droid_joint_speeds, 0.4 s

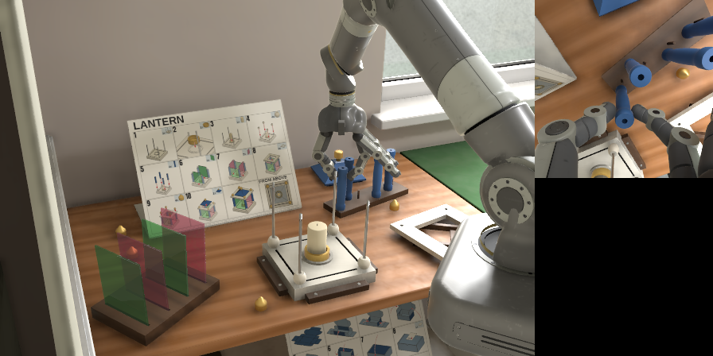R joints 23 46 -28 88 5 62 87, 505 -413 118, -5 -2 -100, -94 -33 5, 20, tips 0 -23 176, 30 122 160, 0 20 178, -30 125 157. Torso joints 777. Base. Camera 22 922 793, 41 -80 -44, -89 -45 -1

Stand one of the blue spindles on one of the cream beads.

[0.00, 0.00, 0.00, 0.00, 0.00, 0.00, 0.00, 0.99, 0.000, 0.038, -0.018, 0.000, -0.024, 0.021, 0.000, -0.064, -0.033, 0.000, -0.022, 0.016, 0.000, 0.000, 0.000, 0.000]
